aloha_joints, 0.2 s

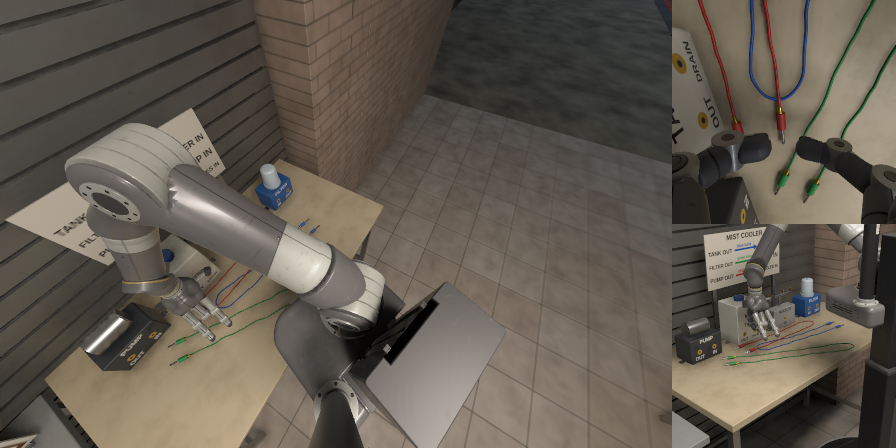R joints -29 42 12 111 -25 33 -138, 443 323 103, -1 1 -100, -100 -5 1, 21, tips 0 -24 158, 30 125 157, 0 21 160, -30 123 158. Torso joints 882. Base. Camera -9 110 917, 39 -37 -85, -68 -73 0
[-0.513, 0.737, 0.217, 1.940, -0.433, 0.575, -2.408, 0.14, 0.000, -0.024, 0.158, 0.030, 0.125, 0.157, 0.000, 0.021, 0.160, -0.030, 0.123, 0.158, 0.882, 0.000, 0.000, 0.000]

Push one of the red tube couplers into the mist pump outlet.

[-0.552, 0.796, 0.206, 1.891, -0.456, 0.566, -2.481, 0.14, 0.000, -0.023, 0.158, 0.030, 0.124, 0.157, 0.000, 0.021, 0.160, -0.030, 0.125, 0.157, 0.882, 0.000, 0.000, 0.000]
